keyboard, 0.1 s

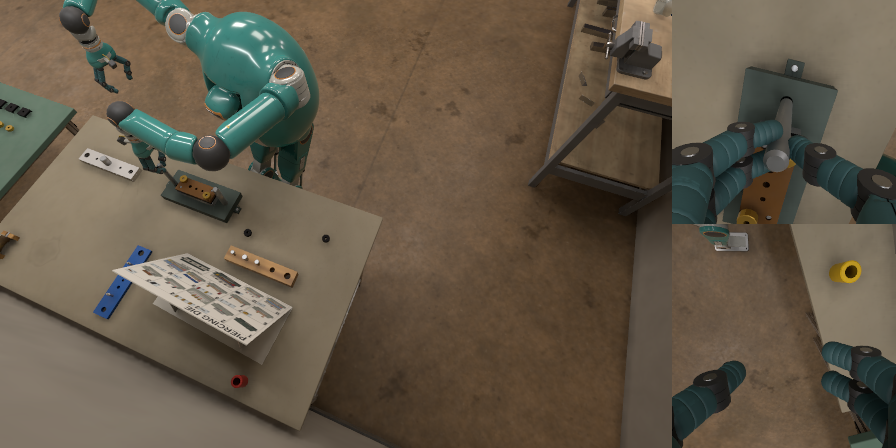R -796 915 965, -1 100 -1, -61 -1 -79, 53, tips 0 -36 145, 12 34 146, -12 34 146. L -619 984 653, 0 100 -7, 21 7 98, 2, tips 0 10 144, 12 -9 145, -12 -10 146. Base. Camera 1983, -2 92 40, 100 2 0

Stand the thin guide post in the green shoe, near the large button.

L> a1 f1 s1 x2
